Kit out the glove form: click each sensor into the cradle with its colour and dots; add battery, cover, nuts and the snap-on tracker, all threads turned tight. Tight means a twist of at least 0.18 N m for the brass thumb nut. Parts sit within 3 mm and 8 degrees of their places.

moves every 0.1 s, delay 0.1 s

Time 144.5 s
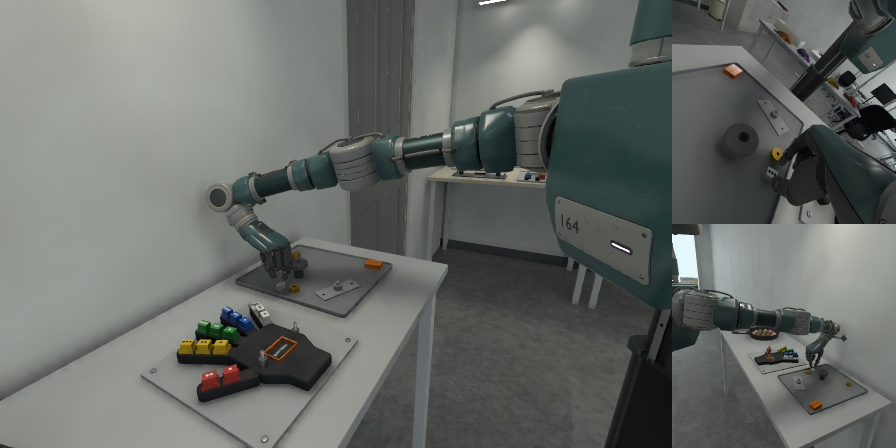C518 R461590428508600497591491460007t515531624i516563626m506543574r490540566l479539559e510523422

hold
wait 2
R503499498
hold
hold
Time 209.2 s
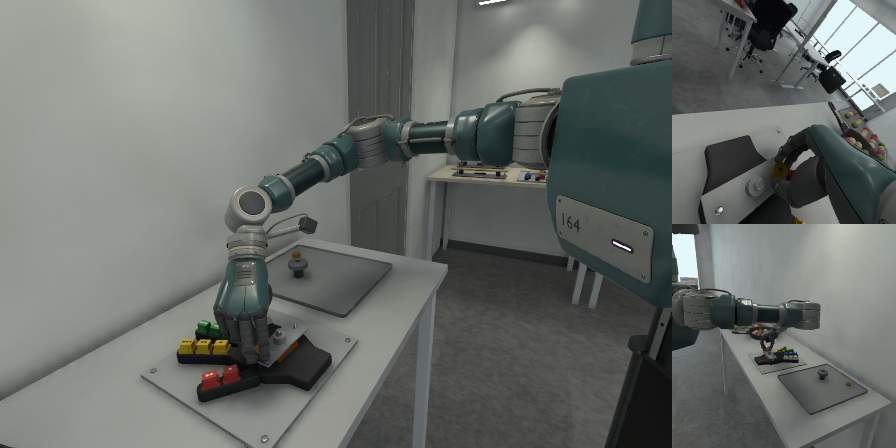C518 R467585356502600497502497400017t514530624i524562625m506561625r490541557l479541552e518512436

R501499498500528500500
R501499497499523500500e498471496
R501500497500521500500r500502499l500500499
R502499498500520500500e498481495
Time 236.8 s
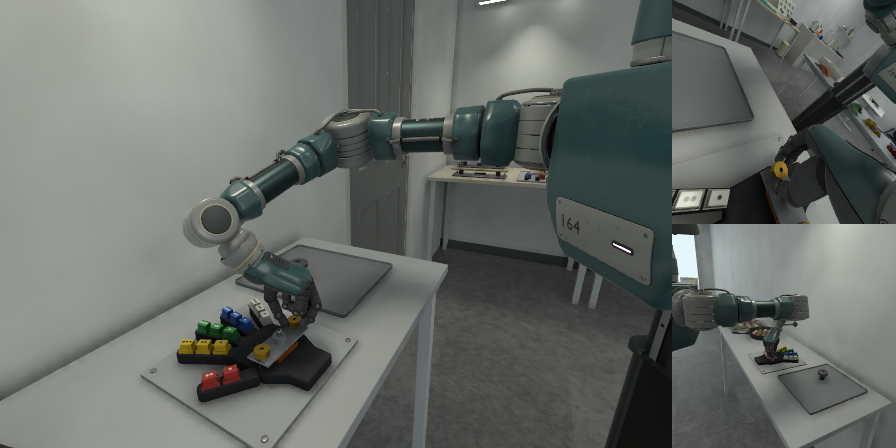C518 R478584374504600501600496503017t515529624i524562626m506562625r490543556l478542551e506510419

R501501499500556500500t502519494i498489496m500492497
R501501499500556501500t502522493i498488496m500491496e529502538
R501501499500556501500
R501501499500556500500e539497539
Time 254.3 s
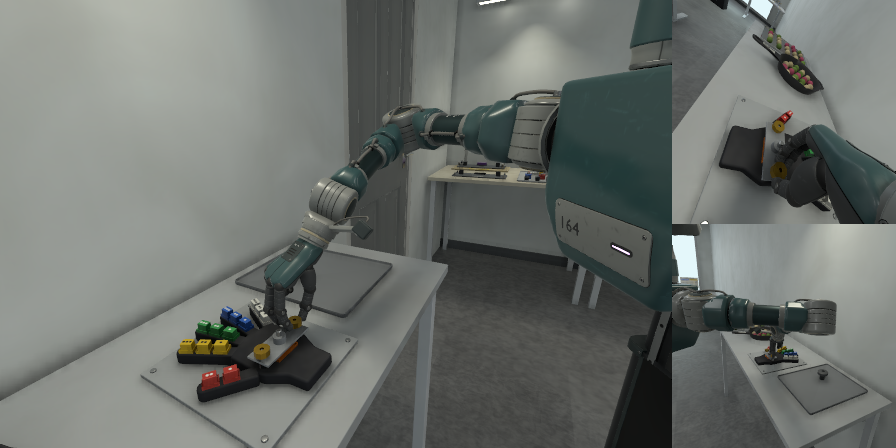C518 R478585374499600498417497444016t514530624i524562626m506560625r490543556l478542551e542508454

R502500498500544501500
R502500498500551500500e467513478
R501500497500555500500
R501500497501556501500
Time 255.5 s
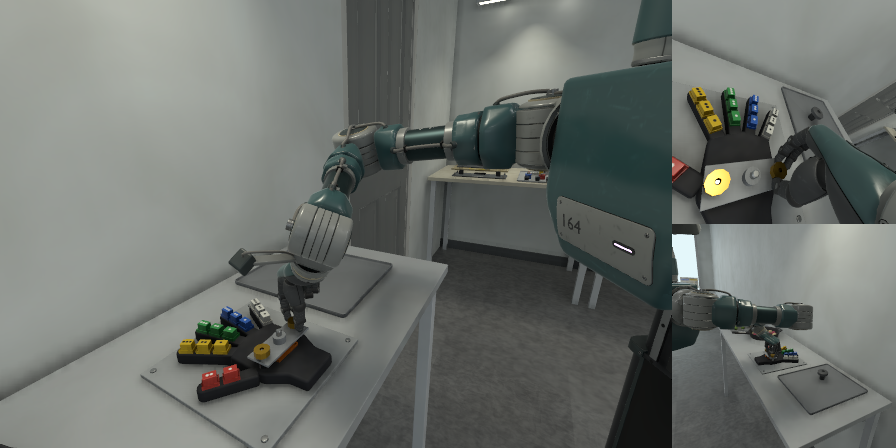C518 R478584374499600503461496592018t514529625i524563626m506561625r490543556l478542551e511516426

Rt501498500i500502500m500502500
Rt501495500i500507500m500507500r500499502l500499501
Rm500509500r500498504l500499504
Rt500497500m500507500r501497505l500499503
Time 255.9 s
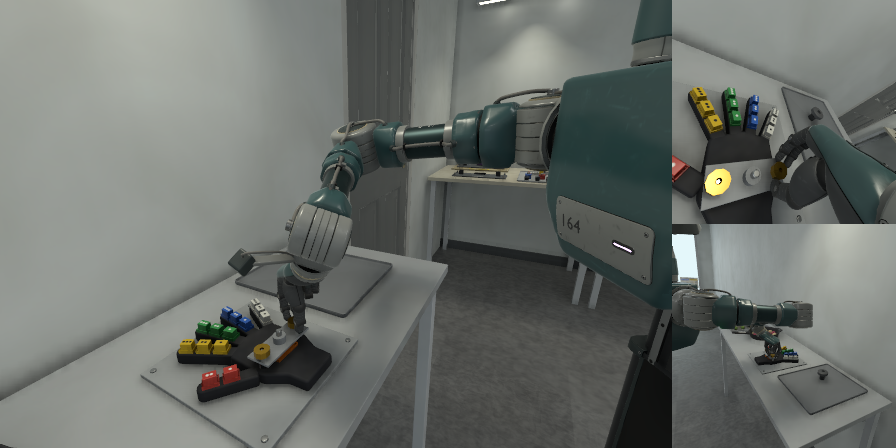C518 R478584374499600504460496592027t515525625i524568626m506566625r490542557l478541551e510515425

Rm500503500r500499506l501498505
Rl501500503
Ri499499500r500500504l500500503
Rl500500502
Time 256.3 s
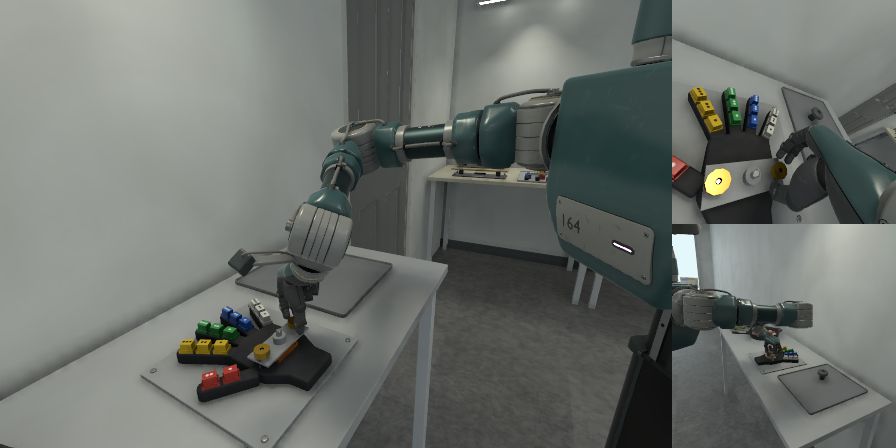C518 R478584374499600504460496592033t515523625i524571626m506571625r490541563l478540557e510515425

Rr500500502
hold
R501499499500497500500r500500501l501500501
R500496500497484499500
R500493500495469497500
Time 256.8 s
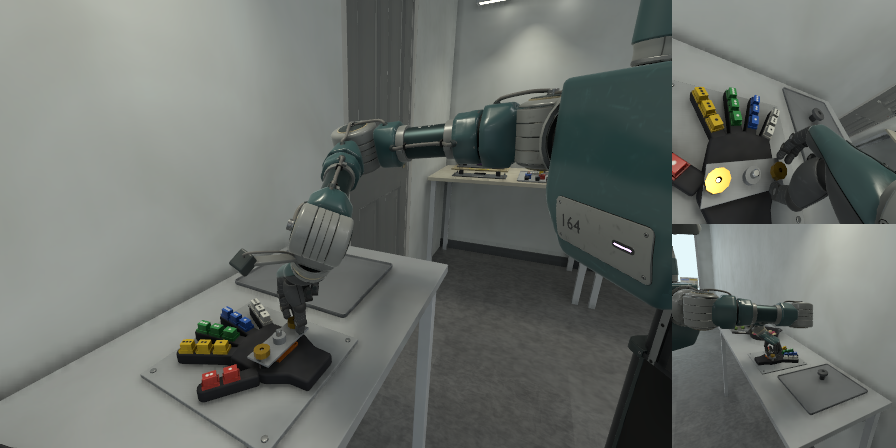C518 R478584374499600504459496591033t515523625i523570626m506571625r490541565l478539558e511515426

R500491500495455495500l500500501e528482536
R500492499496445495500e535480539
R500495498497441497500e540487538
R500498498499442499500e540492533
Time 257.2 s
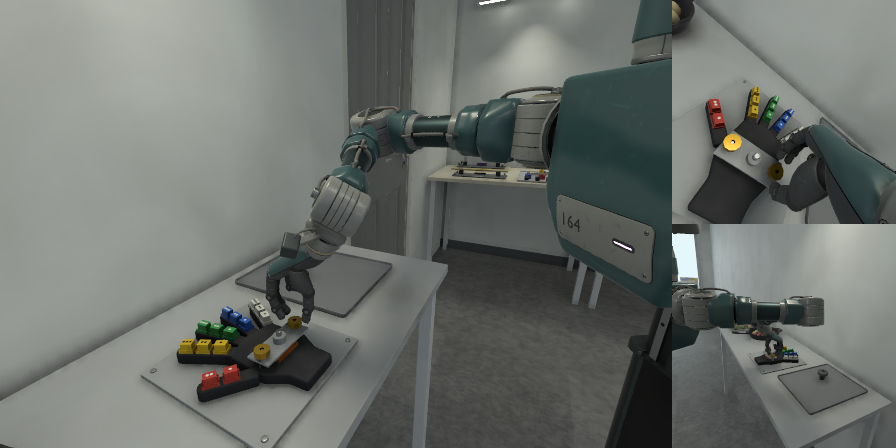C518 R478581374507600498409507541033t515523625i523570626m506571625r490540566l479539559e521508439

R500499498499446501500
R500500497499450501500e527488518
R501500498499456500500
R500499498499462500500
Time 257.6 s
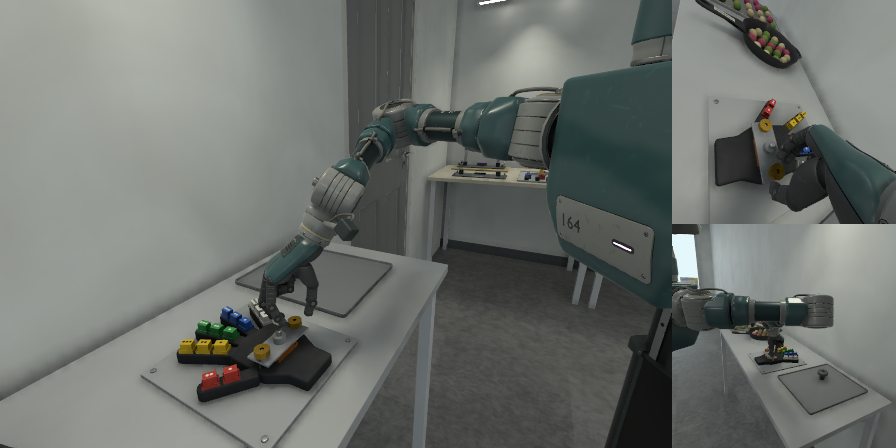C518 R478582374507600503407508465033t515523625i523570626m506571625r490540566l479540560e535505450

R500499499500466500500e505490503
R500499499500467501500
R500499499500467501500
R501500499500467500500
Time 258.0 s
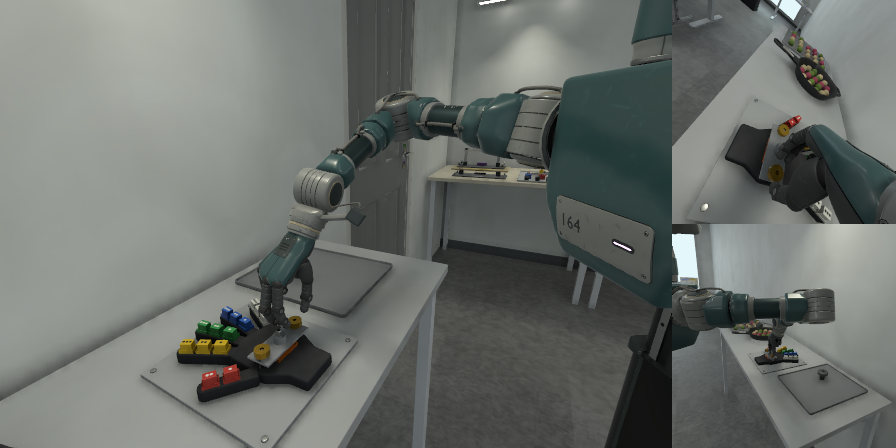C518 R478581374505600506436508423033t515523625i523570626m506571625r490540566l479540560e537500451

R501500499500467500500e495516498
R502500498500464500500
R503500499500458500500
R502499498500453500500e478510485
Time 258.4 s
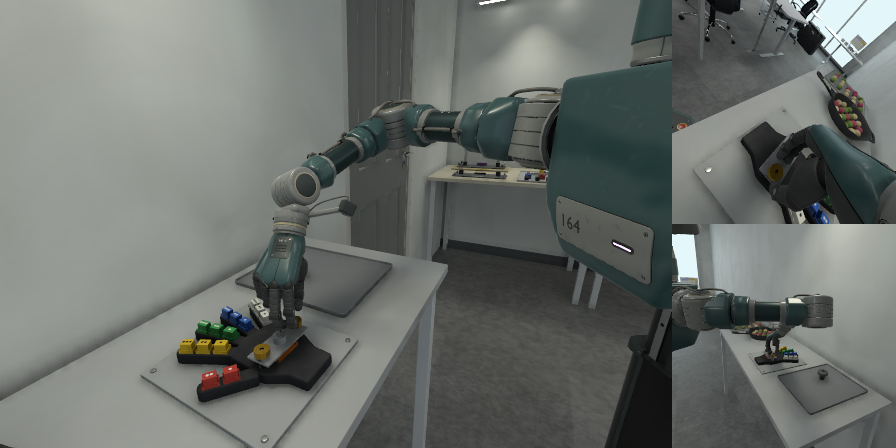C518 R478581374502600507483508402033t515523625i523570626m506571625r490540566l479539560e534505450

R502499498500447500500
R501499499500443500500e467506472
R502500499500441500500
R502500500500440500500e469501467
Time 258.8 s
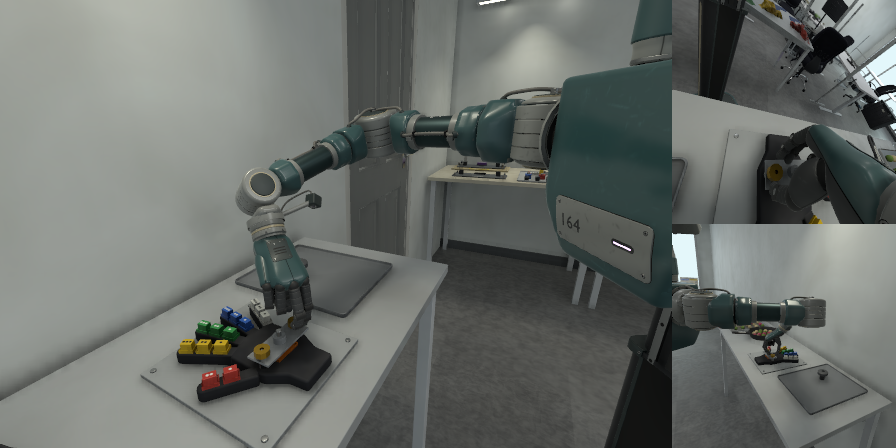C518 R478581374497600506558507419033t515523625i523570626m506571625r490540566l479540560e523509441

R502503500499440497500
R500506501499441495500t500503500i500496500m500498500e471504461
R500508500500449493500t500506500i500493500m500495500e477504465
R500507500501460494500i500493499m500495500e482502470
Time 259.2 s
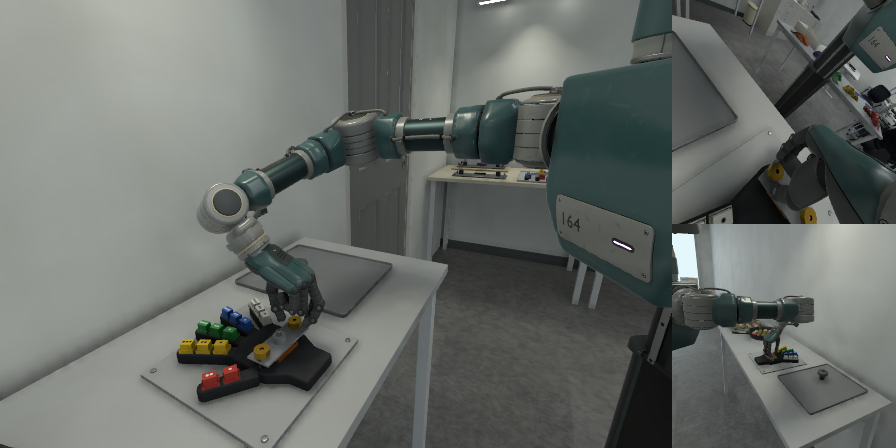C518 R478583374500600500600500492030t515524625i523568626m506570625r490540566l479540560e511510426

R500504500501476496500t500505500i500493499m500495500
Rt501500500i500493500m500495500
Rt500499500i500499500m500495500
Rm500495500
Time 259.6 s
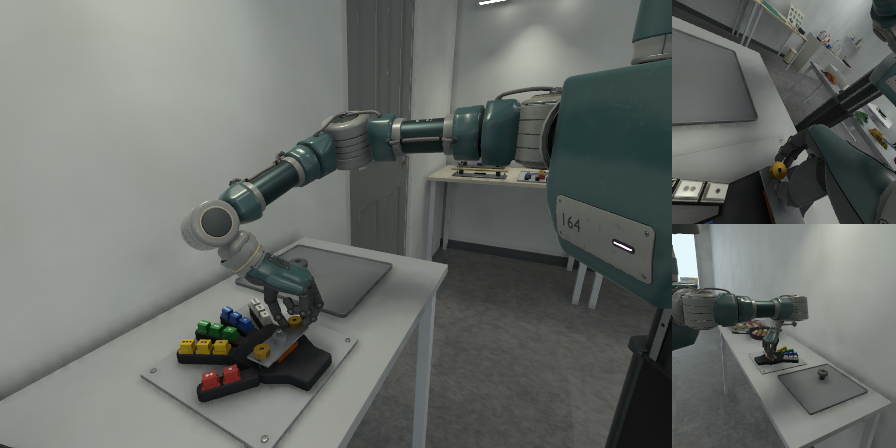C518 R478584374505600501598495521021t515527625i524563626m506564625r490540566l479540560e506511418

R500500500501502501500m500495500
R500500500501513501500t501505499i500496499m500499499
R501500499500528500500t501513497i499491498m500495497r500500498l500500498
R501500499500543500500t502521494i499488496m499491495r500500497e513505522
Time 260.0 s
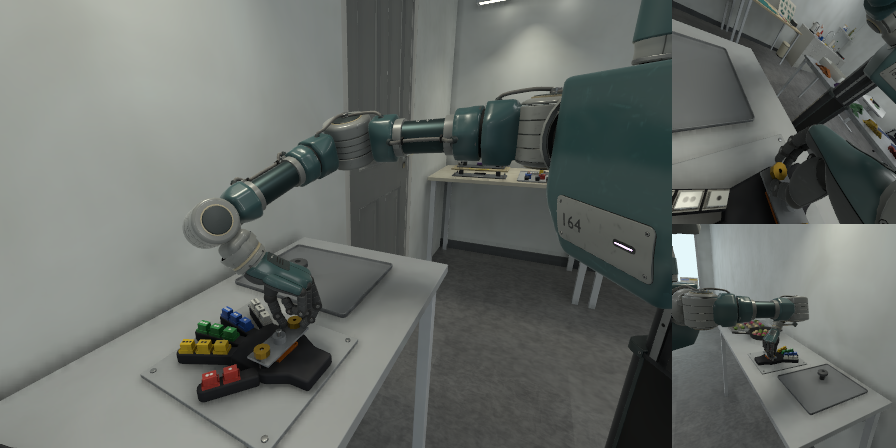C518 R478584374505600501600495507020t515527625i524562626m507562626r490540566l479540560e506511419

R500500499500554501500m499490496l501500497
R500500499500559501500t502517495i498492497m499492496r500500497e530502540
R501499499500560501500t503518494i498491497m500491496r500500497l501501498
R501500499500560500500t504520494i497490497m500490496l501500498e538497540
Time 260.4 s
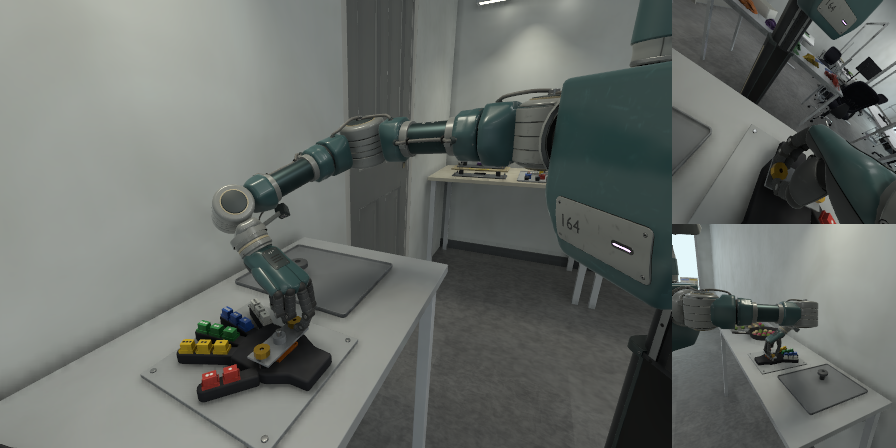C518 R478585374504600499582496443017t513529624i525560625m506561625r490540563l479540557e515513432

R501500499499559501500t504521494i498489497m500489496r500500497l500500498
R501499499499555501500l500500498
R501500499500549501500t504521493i498489496r500501497l500500498e532490524
R501500499500543501500
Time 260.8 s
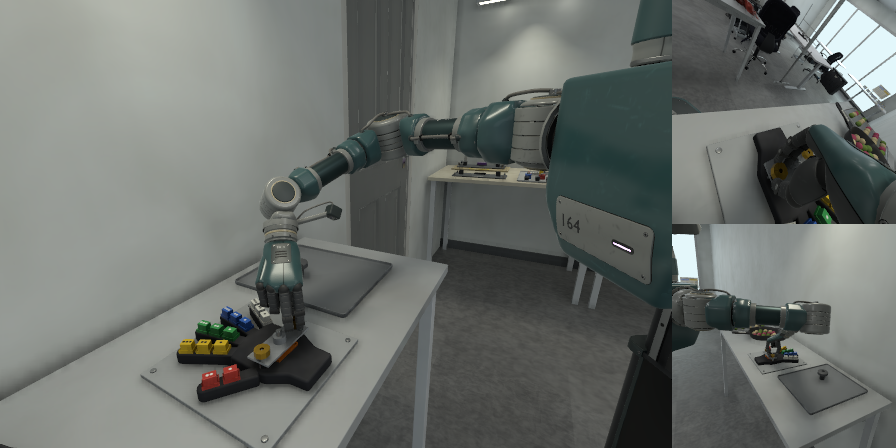C518 R478585374501600497501497400017t513529624i525560626m507562625r490540559l479540554e531511448

R501500499500535501500t505521493i497489496r500501498l500501498
R500500499499528500500e508483504
R501501499500525500500t506519494i497490497m499491496r499501498
R502500498500525500500t504517495i498491497l500501499e506494503
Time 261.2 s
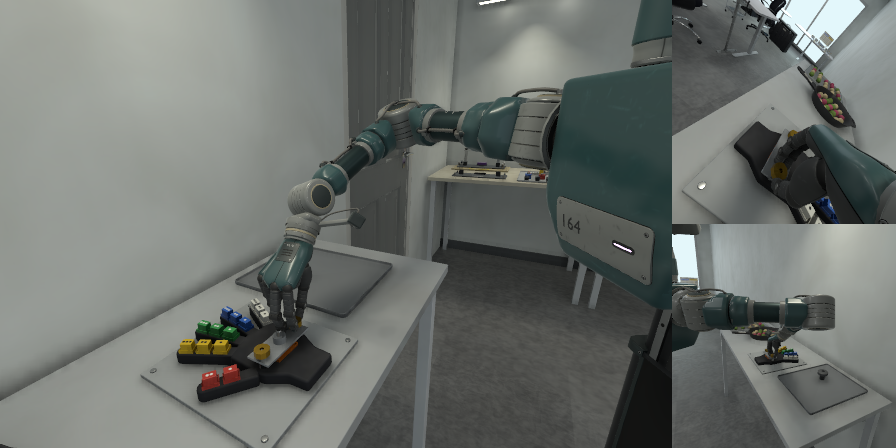C518 R478585374499600497454497411017t514529624i524560626m507561625r490541557l478541552e539505452

R502500498500525500500t503516496m499492497r499501499
R502500499500526499500t504519494m499491496r500502499
R502500499501527499500t505521493i497489496
R502500499501527500500t505522493m500490495r500501500
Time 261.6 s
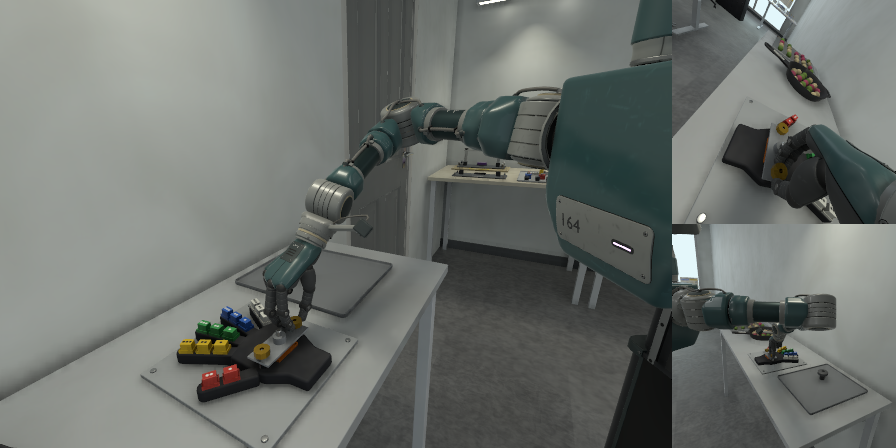C518 R478585374498600497425497434017t514529624i524560626m506561625r490543556l478542551e541504454

R502500499500529500500
R502500499500537500500t505521493
R501500499501545500500
R501500499501552500500e465514477
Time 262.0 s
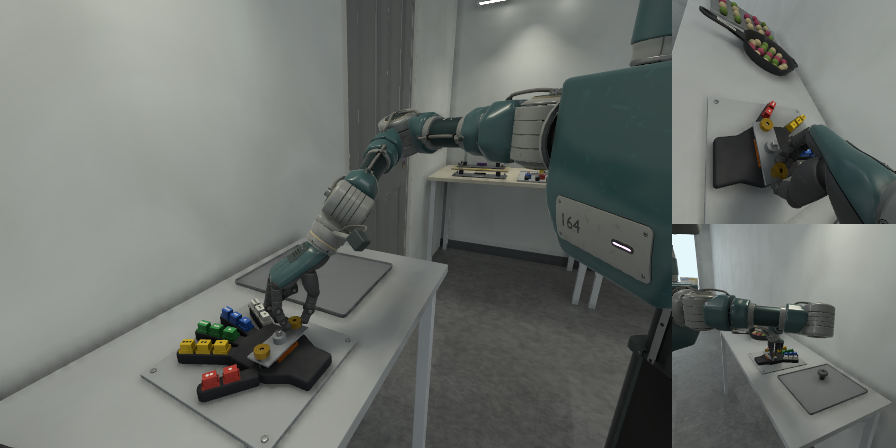C518 R478585374497600498405497469017t515529624i524561626m506561625r490543556l478542551e539510453

R501500499501557500500
R501500499501560500500
R501500499501560500500e459521457
R502500499501554499500e465508460
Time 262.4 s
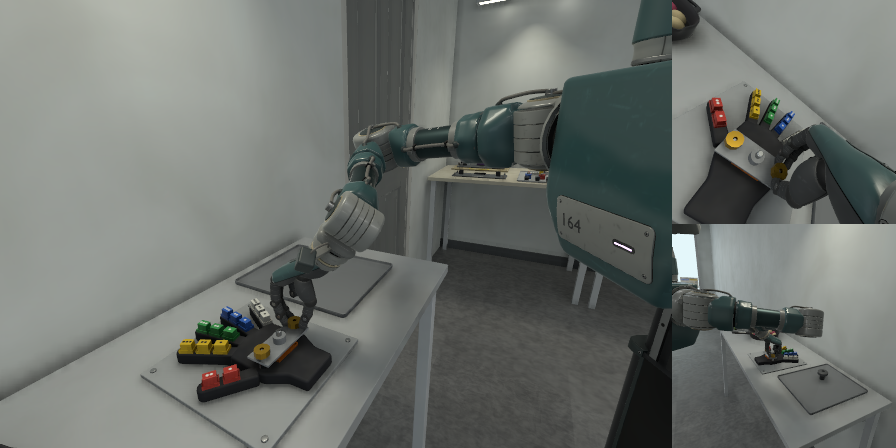C518 R478585374497600501412497548017t515529624i523560626m506561625r490543556l478542551e523518440

R502499498501545499500t503521493m500491496e472495467
R502499498501529499500t502510497i499495498m500496498e481489476
R502499499501513499500t500499500i500499500m500499500
R502499499i500501500m499500500e497494497
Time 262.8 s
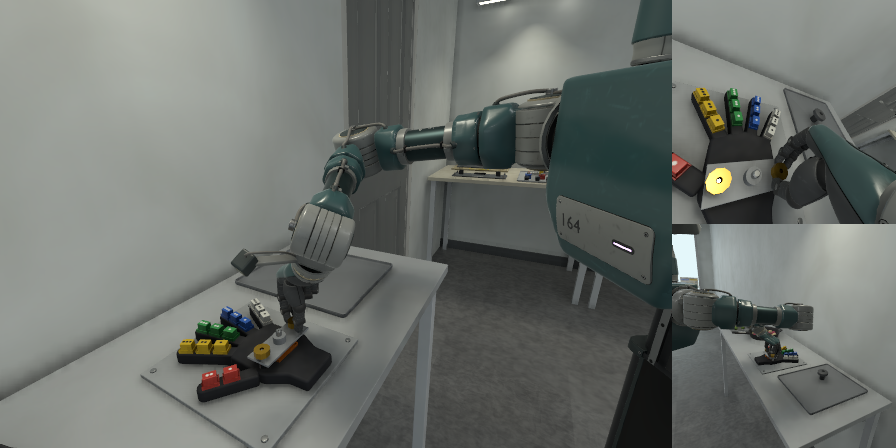C518 R478585374498600503458496591017t514529624i523561626m507562625r490543556l478542551e511517427

Rt501498500i500502500m500501500e498495498
Rt501498500i500502500m500502500
Rt501497500i499503500m500503500
Rt500496500i499509499m500508499r500500503l500500502
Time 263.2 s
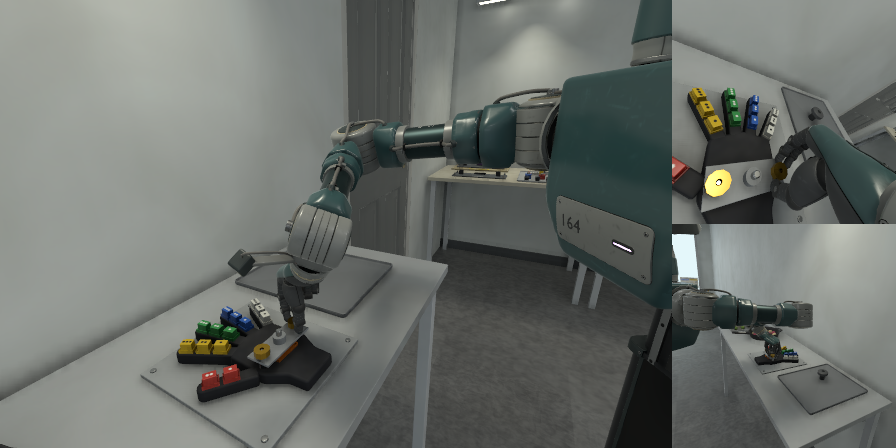C518 R478585374498600504461496592022t515526624i524563626m506564625r490543556l478542551e510516425

Rt500498500r500497506l500499503
Ri501505500m500504500r500499504l501497505
Rr500498506l501498505
Rr500499505l500500503
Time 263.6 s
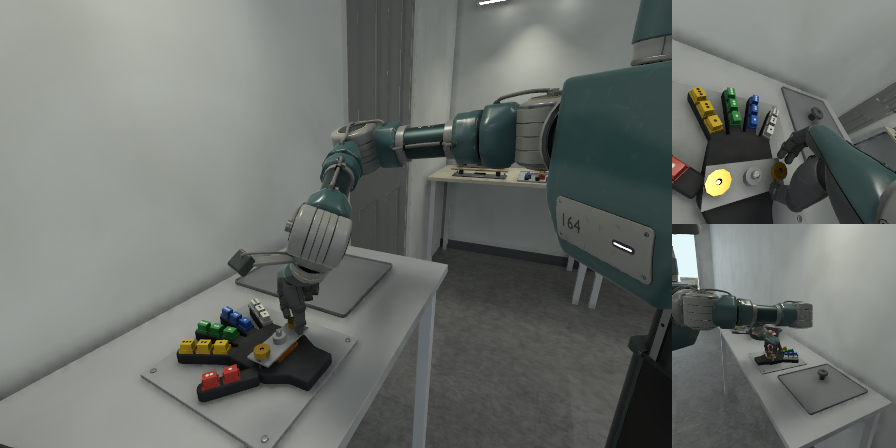C518 R478585374499600504461496592033t515523624i523571625m506571625r490541561l478540555e510516425

Ri500499500l500500503
hold
Rr500500501
Rl501500501
R501497499499492499500
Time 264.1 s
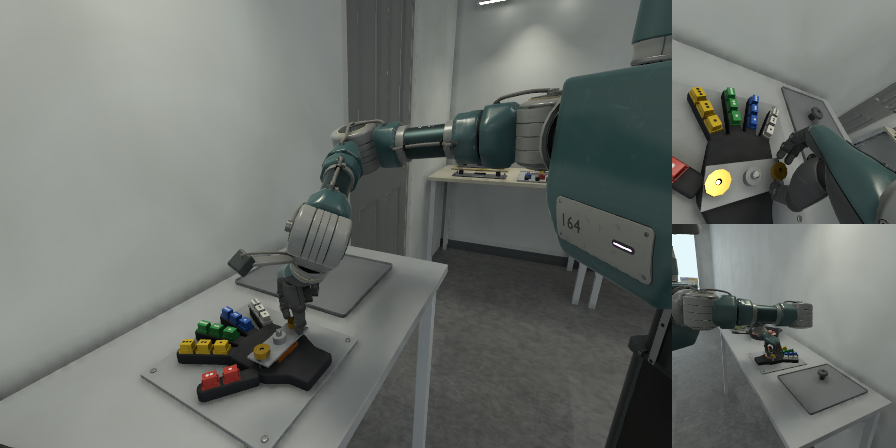C518 R478585374499600504461496592032t515523624i524570626m506570625r490540566l478539559e510516425

R500494500496478498500
R500492500494464496500
R500491500495453495500e530482537
R500494499497446497500e535482537
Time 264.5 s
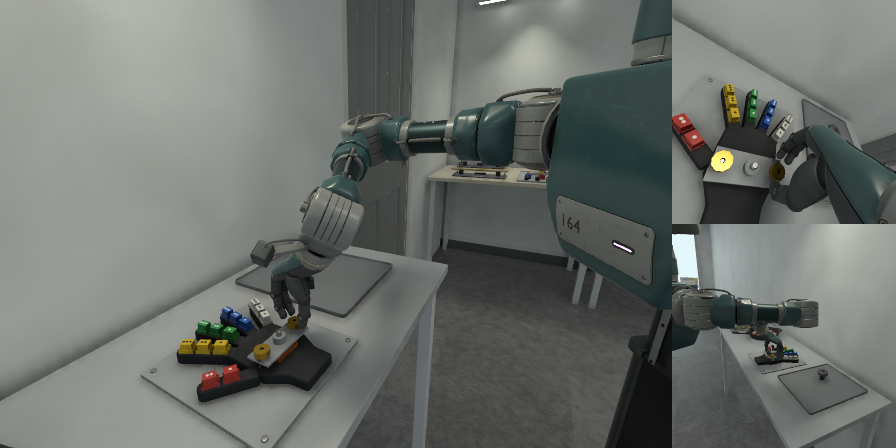C518 R478583374504600498429504570032t515523624i524570626m506570625r490540566l479539559e516512433

R500497498498444499500
R501499497499445500500
R501499498500446500500
R501499498500450500500
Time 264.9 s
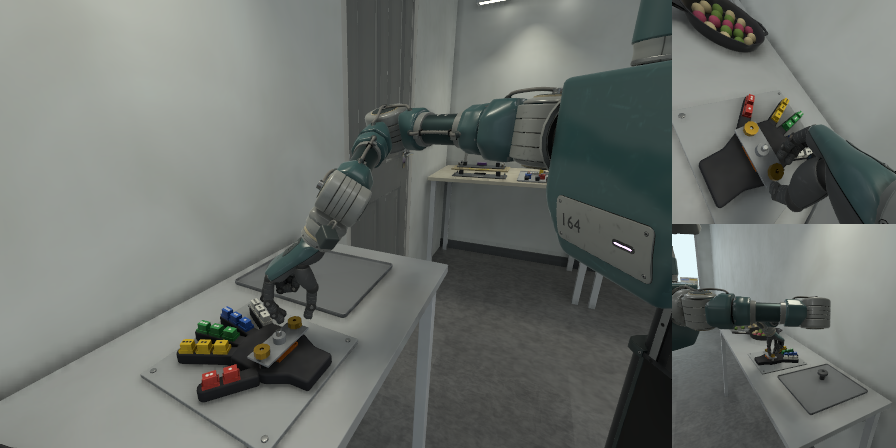C518 R478582374508600501400508496032t515523624i524570626m506570625r490540566l479539559e530507447

R500499498499457500500
R500500498499462500500e506483502
R500500498499464500500
R500499498500466501500
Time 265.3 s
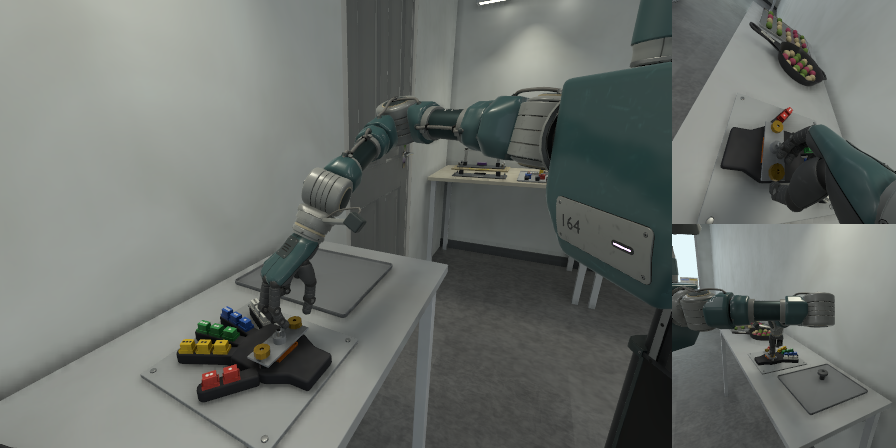C518 R478582374507600505422508438032t515523624i524570626m506570625r490540566l479539559e537503451

R501499499500467501500
R501499500500467500500e497510499
R502500499500464500500
R502500498500461500500
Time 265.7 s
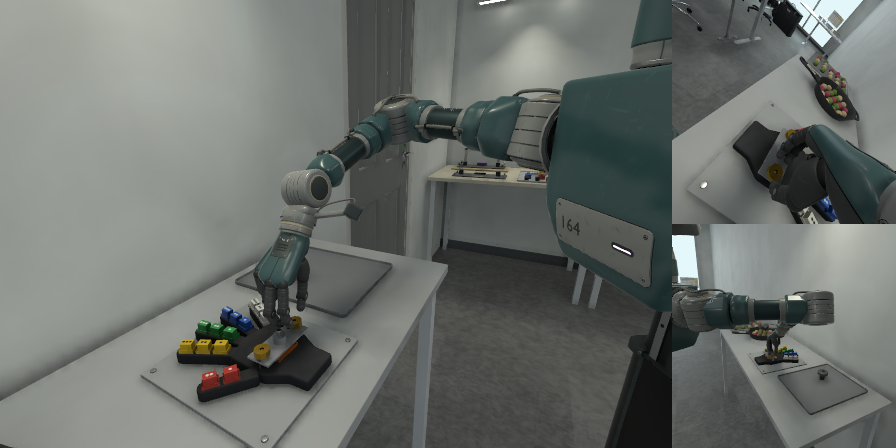C518 R478581374504600507455508411032t515523624i524570626m506570625r490540566l479539559e536502451

R502499498500457500500
R502499498500451500500e476510484
R502499499500447500500
R502500499500445500500e468505472
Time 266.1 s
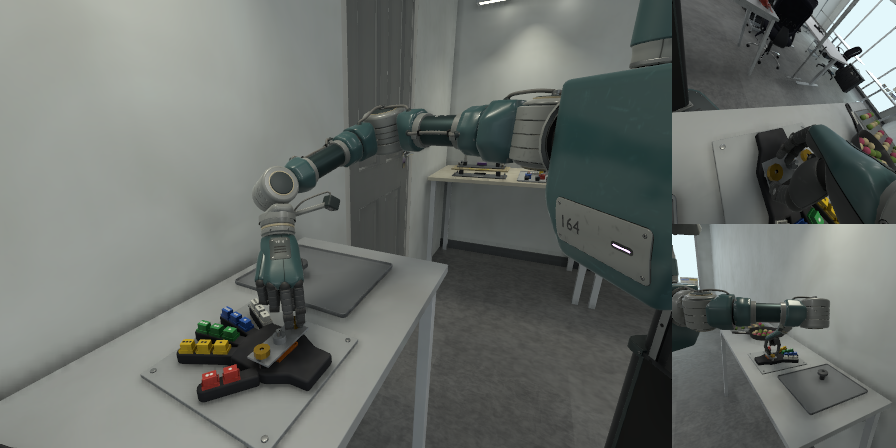C518 R478581374499600507526507404032t515523624i524570626m506570625r490540566l479539559e529507446

R502500499500444500500
R502499499501444500500e470500468
R502501500501444499500
R500504501500444496500e474501465
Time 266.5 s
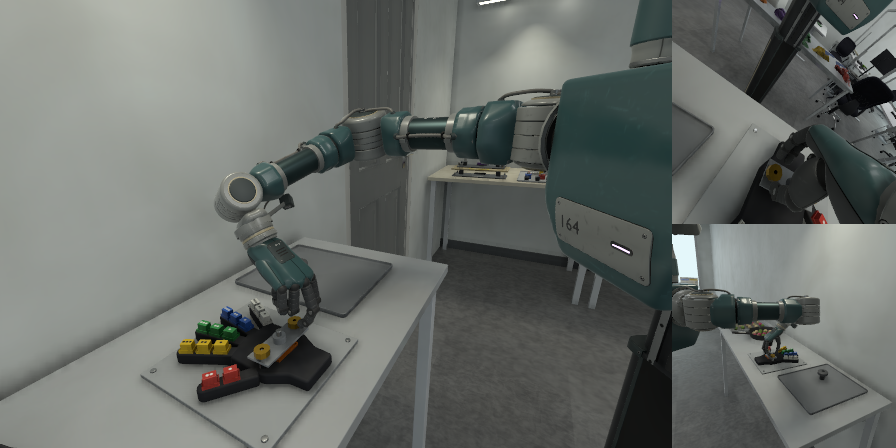C518 R478581374495600503589506454032t515523624i524570626m506570625r490540566l479539559e516509434

R500507501500448494500t500504500i500495500m500496500
R499507500501457493500t500505500m500495500
R500506500501469494500i500494500m500495500e486502475
R501504500501484497500t500504500i500494500m500495500e494499488
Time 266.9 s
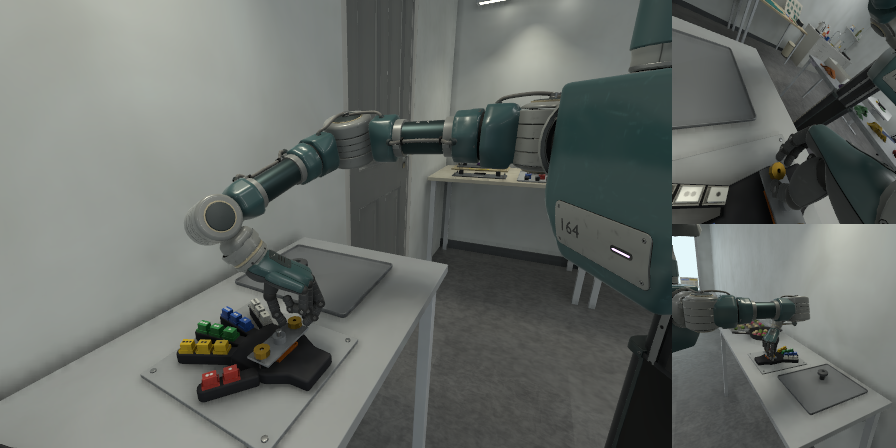C518 R478584374504600501597496522025t515527624i524566626m506566625r490540566l479539559e507510420

R501501500t500504500i500494500m500495500
Rt500499500i500499500m500495500
Rm500495500
R501500499501505501500t501508498i499495498m500497498r500500499
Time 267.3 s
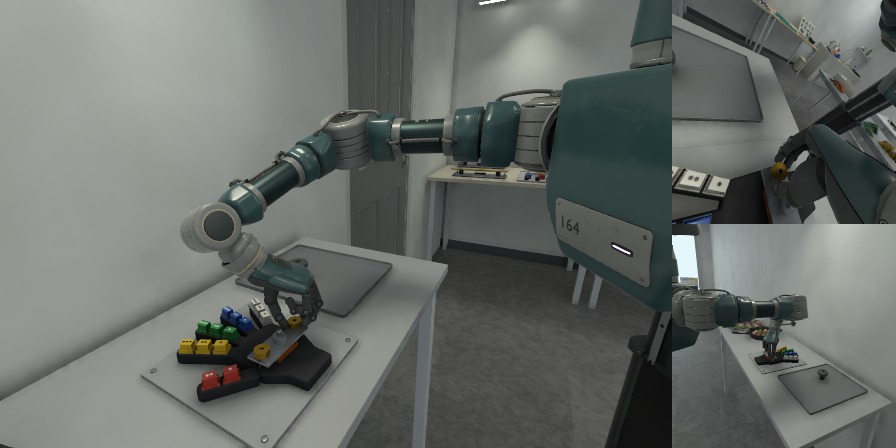C518 R478585374505600502595495530020t515527625i524562626m506563626r490540566l479539559e505510417

R500500499501518501500t502516496i499491497m500494496r500500497l500500497
R500500499500532500500t501514497m500495497
R501499499500544500500t502515496i498491497m500493497r500500497e514506523
R501499499500552501500r500500497l501501498e519502530
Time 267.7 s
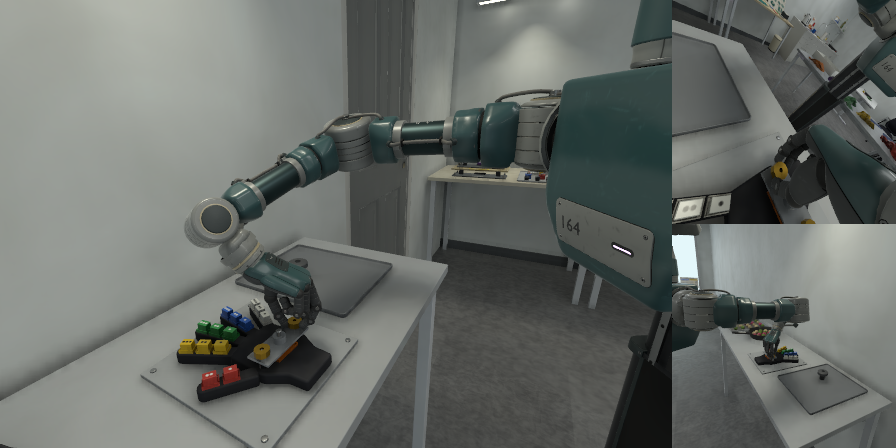C518 R478585374505600501600495497017t514529624i525562625m506562625r490540563l479540557e507512420

R501499499500555501500t503515495i498490497l501501498
R501499499500555501500t503517495i498489497m499492497r500500497l501501498e529502537
R501500499499555500500t503520493i498488496m499491496r500500497l500500498
R501500499499556501500l500500498e539497538
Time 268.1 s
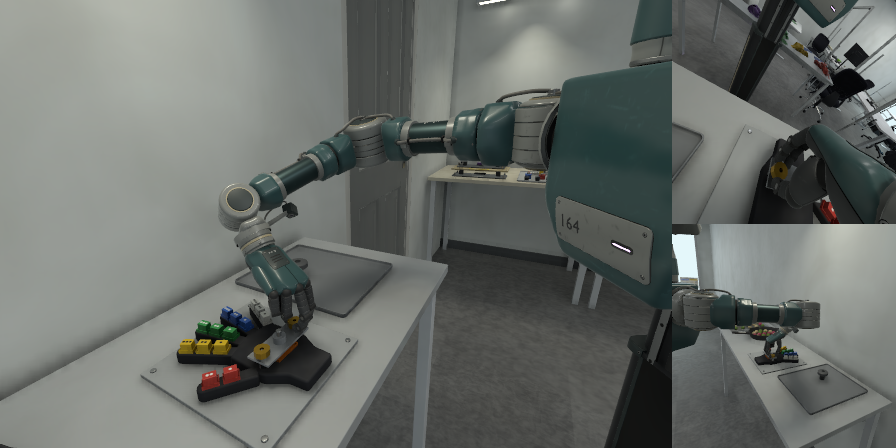C518 R478585374504600499574497433017t514530624i525562625m506561625r490540561l479540555e517512435

R501500499500556501500r500501497l500500498
R501499499500552500500l500501498e536491528
R501499499499545500500e527486520
R501500499500539501500
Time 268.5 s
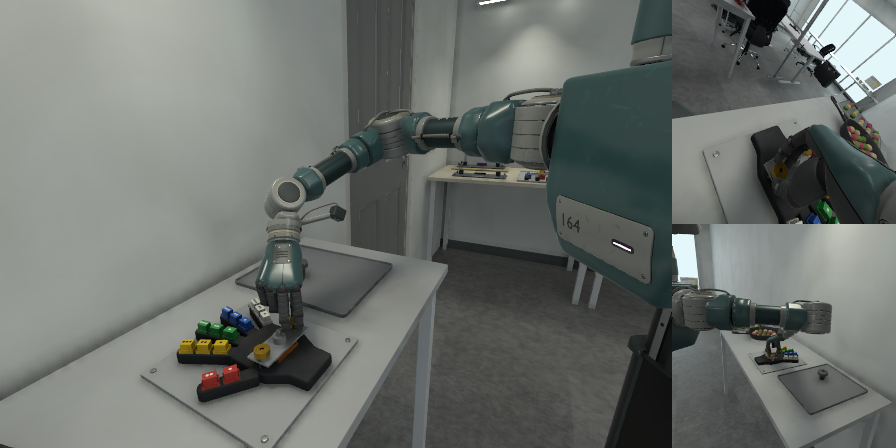C518 R478585374501600497494497400016t514530624i525561625m505561625r490541557l479541552e533510449

R500500498500535501500t504520494m500493497r499501499
R500500498500530500500e508484504
R501500498500526500500e505490502
R501500498500525500500m500492497r500502499
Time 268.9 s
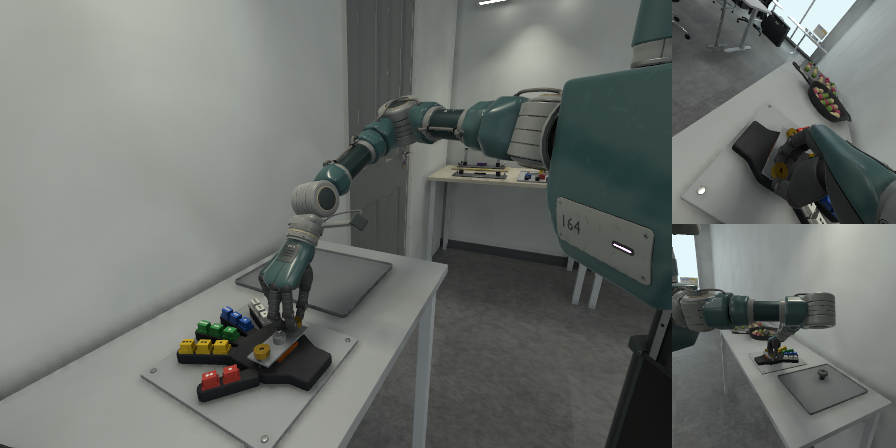C518 R478585374499600497448497415016t514530624i525561625m506561625r490542556l478541551e539503452

R501500499500525500500
R502500499500527500500
R501500499500531500500
R501500499500534500500t506520493
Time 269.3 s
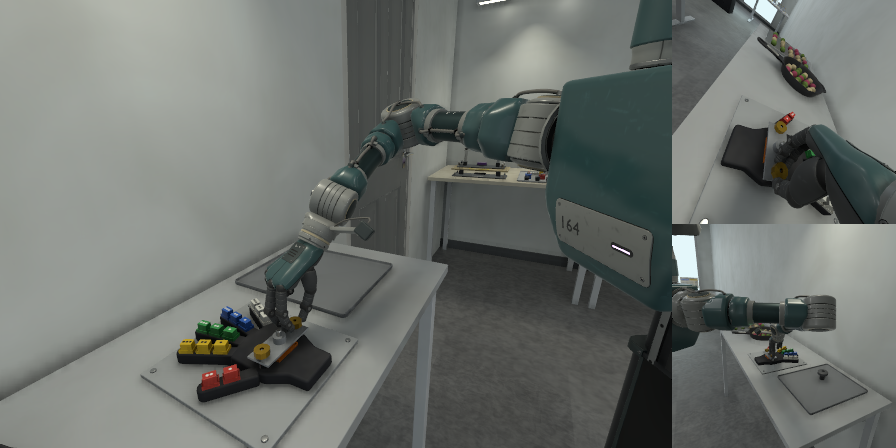C518 R478585374498600498423497436016t513530624i525561625m506561625r490543556l478541551e541505454

R501500499501539500500
R501500499501547500500
R501500499500554500500
R501500499500556500500e457514466
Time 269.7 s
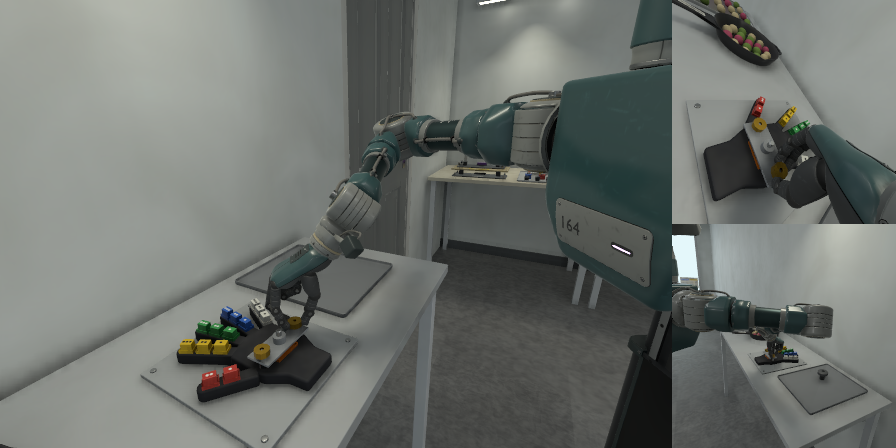C518 R478585374497600499400497498016t515530624i525561625m506561625r490543556l478541551e536512451

R501500499501556500500i497487496
R501500499502556499500
R501499499501553499500e467513461
R501500499501544499500e473498467
